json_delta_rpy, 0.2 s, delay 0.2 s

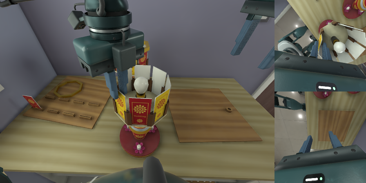R 382 -211 372, 0 0 -100, 93 37 0, 56. L 311 74 305, 0 0 -100, 74 -67 0, 14. Base. Head 6 41. Camera 113 9 482, 75 8 -66, 11 -99 0

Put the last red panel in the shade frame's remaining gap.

{"left": {"position": {"x": 10.0, "y": 31.9, "z": -2.9}, "rotation": {"roll": 0.0, "pitch": 0.0, "yaw": 2.0}, "grip": 0.20}}
